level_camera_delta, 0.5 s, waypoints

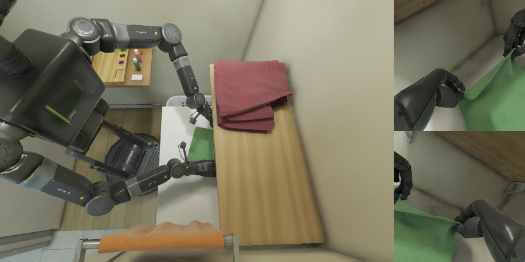R 118 896 197, 50 85 18, 87 -49 -8, 0, tips 16 39 126, 23 51 126, 4 49 126, -13 47 122, -28 49 109. L 140 906 378, 18 95 -24, -92 25 30, 0, tips 15 -45 123, 24 -59 126, 5 -46 121, -10 -43 56, -22 -42 51. Base. Camera 987, 2 92 39, 100 -3 0

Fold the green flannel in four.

R510512497500500503500t503533484i495481492m501490495r500500500l500500500 L507505498498499496500t504482491i497516493m500503499r500500500l500500500
